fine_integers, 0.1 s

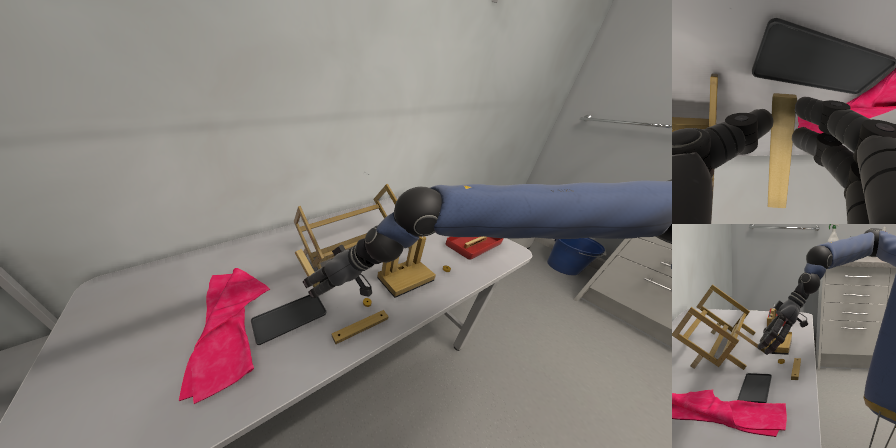R 557 190 118, 16 62 -77, -89 43 17, 18, tips 0 -21 177, 15 19 178, -15 19 178. Base. Camera 142 21 596, 81 23 -54, 27 -96 0
55721,18997,11841,-13003,22246,6643,1766,0,-2137,17673,1517,1891,17782,-1517,1867,17761,0,0,0

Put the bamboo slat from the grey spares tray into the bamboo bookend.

56442,17281,12612,-8583,23278,9236,283,0,-1420,17447,1517,1404,17645,-1517,1334,17570,-2,-11,-3
